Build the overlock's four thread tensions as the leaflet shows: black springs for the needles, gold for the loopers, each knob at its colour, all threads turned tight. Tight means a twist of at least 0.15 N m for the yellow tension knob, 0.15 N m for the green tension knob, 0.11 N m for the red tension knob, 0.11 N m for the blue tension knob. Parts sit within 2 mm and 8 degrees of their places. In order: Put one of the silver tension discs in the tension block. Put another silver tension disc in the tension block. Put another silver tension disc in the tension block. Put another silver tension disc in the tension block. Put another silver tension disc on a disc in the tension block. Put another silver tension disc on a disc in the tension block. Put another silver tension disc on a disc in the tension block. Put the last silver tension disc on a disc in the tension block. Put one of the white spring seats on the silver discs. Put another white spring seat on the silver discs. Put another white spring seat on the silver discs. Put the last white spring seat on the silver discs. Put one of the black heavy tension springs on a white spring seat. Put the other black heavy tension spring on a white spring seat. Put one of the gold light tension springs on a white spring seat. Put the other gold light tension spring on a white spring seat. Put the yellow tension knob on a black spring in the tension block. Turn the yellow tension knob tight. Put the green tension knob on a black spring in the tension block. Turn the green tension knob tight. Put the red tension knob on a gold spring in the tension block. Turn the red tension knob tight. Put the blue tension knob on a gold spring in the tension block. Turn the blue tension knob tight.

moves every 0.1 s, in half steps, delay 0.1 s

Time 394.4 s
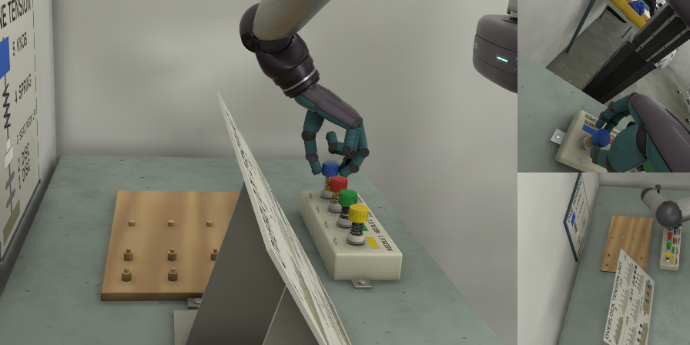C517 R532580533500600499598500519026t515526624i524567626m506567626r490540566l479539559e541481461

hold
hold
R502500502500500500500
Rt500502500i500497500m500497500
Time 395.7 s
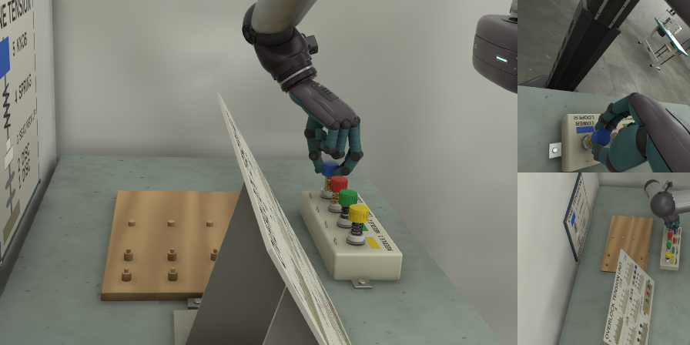C517 R532581533500600500583500445016t514531623i524561625m507562624r490540563l479539556e530480477

R504498502498636500500r500500497l500500498
R502498502498636500500t504520493l500500498e480470573
R502498500500636502500r500501497l500500498
R502498500500636502500
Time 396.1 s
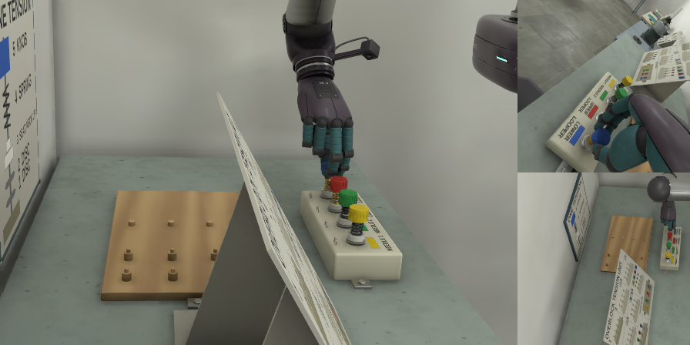C517 R532581533500600500515500401015t514531623i524561625m506562624r490540559l479540554e524475492

R502498500500636500500e501462538
R502498500500634500500r499501499l500501499
R502498500500634500500e511460507
R502498500500634500500
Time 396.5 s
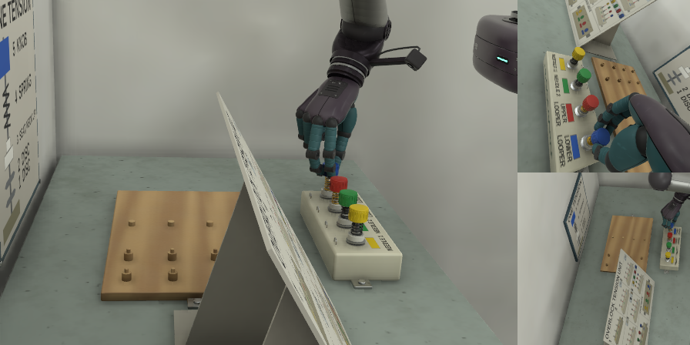C517 R532581533500600500437500423015t514531623i525561625m505561624r490541557l479540552e523469499

R502498500500636500500t504520493m500492497r500501499l500501499
R502498500502636500500e538444451
R502498502502634500500
R502498502502632500500e562446415
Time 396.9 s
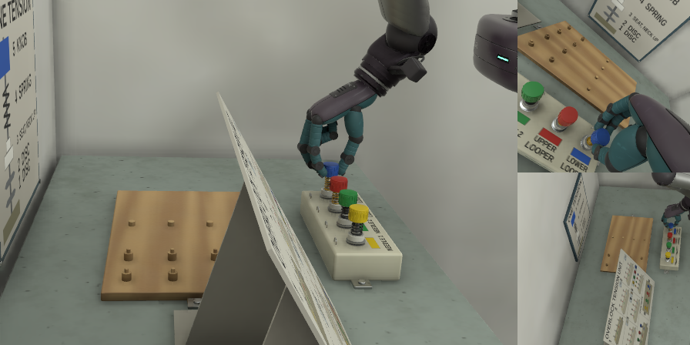C517 R532581533500600500400500506015t515530624i525561625m506560624r490542556l478542551e530457494

R502498502502632500500
R502498502502624500500
R504498500500614500500
R504500500500602500500
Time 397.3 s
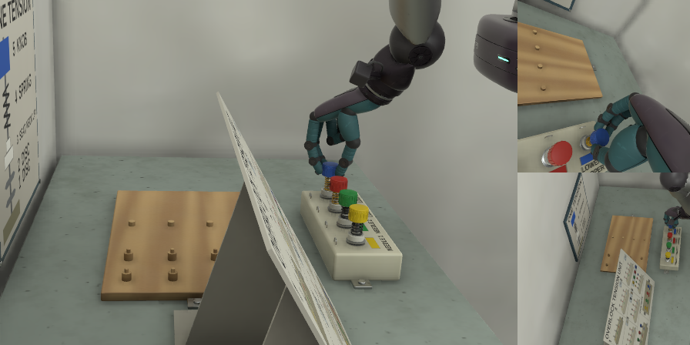C517 R532581534500600501433500575015t516530624i525560625m506559624r490542556l478542551e542450477

R502500498498572500500t502522493i497491497m500495498r500501500
R500498496
hold
Rt502519493i498488496m500493497
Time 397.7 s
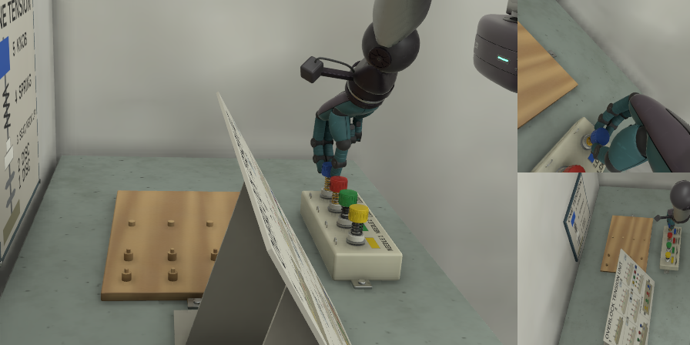C517 R532581533500600499468501595015t515531624i524562625m505561625r490543556l478542551e551454464

hold
Rt502516495i498491497m500494497
R502500502500494500500t501506498i499497499m500498499
R502500504500482500500t500499500i500501500m500501500
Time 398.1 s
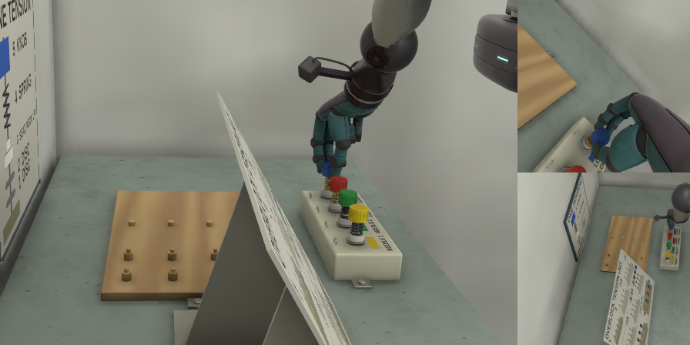C517 R532581533500600500467500595015t515531624i524562625m505561625r490543556l478542551e552454463

R501500506500452500500t500497500i500503500m500503500e444468588
R501500506500420500500t500497500i500503500m500504500
R500498502500394502500
R500500498498380502500
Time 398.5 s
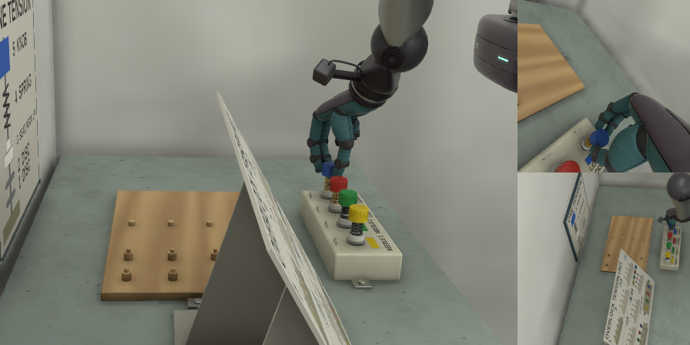C517 R532581534501600501438499579024t517526624i524565625m505564625r490543556l478542551e540450480

R503500494496374502500t498502499
R505500494496370500500e436552591
R506500497496366500500t498503499
R506500499496364500500t499502500e457556560
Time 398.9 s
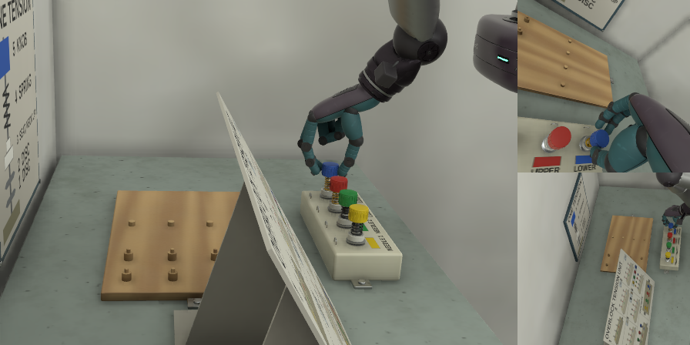C517 R532581533500600501403500523024t515526624i524566625m505565625r490543556l478542551e531455493

R506500503496364500500
R506500505498364500500e474550520
R506498505498364500500
R504500504498364500500e487546483
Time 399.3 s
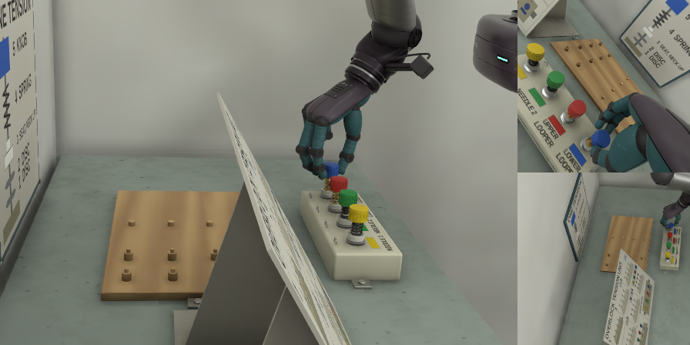C517 R532581533500600500424500435023t515527624i524566625m505565625r490543556l478542551e524466501

R504500504500364500500
R502500504500364500500
R502498502500364500500e507536446
R502498502500366500500t501500500i500501500m501501500r500498502l500499501
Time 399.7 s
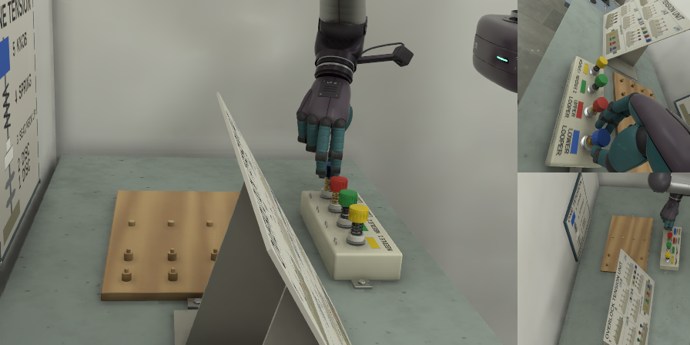C517 R532581533499600500487500401023t514528624i524566625m505565625r490543556l478542551e523471497

R502500502500366500500
R500500502500366500500t500499500r500499502l500499501e529528416
R500500502500364500500l501500501
R500500500502364500500r500500503l501500502
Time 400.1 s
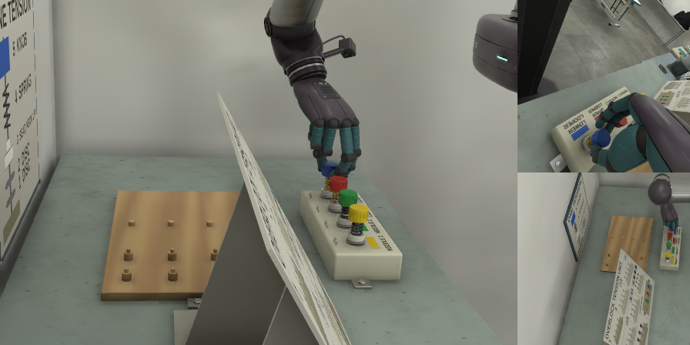C517 R532581533499600499572500430024t515527624i524567625m506566625r490541558l478541552e528478480

R500500500502364500500r500500504
R500498500502366500500r500500504e573510394
R500498502502386500500t500500501m500501501r500499504l500499502
R502498502502430500500i499500500
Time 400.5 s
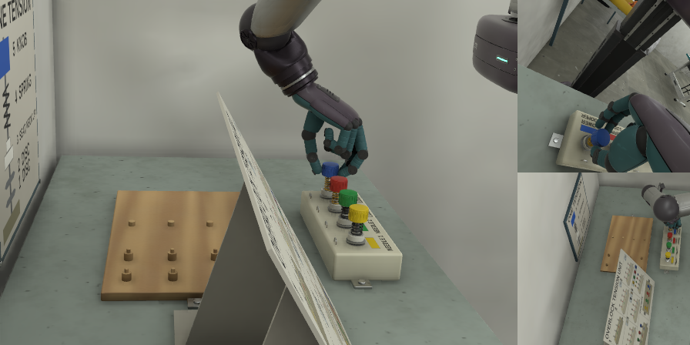C517 R532581533500600499600500506025t515526624i524567625m506566625r490541562l479541554e540479463

R502500502502470500500r500500502l501498503
Rr500500502l501499503
hold
R500500502500500500500l500500502
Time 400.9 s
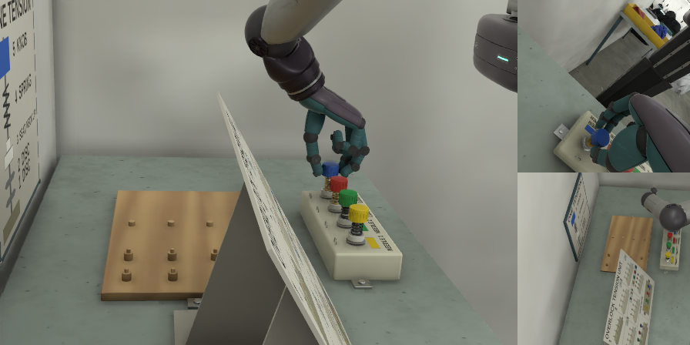C517 R532581533500600500596500527025t515526625i523567625m506567626r490540565l479539557e543479460

hold
R502500502
R502498502500504500500t500506500i500495500m500494500
R504498500500512500500
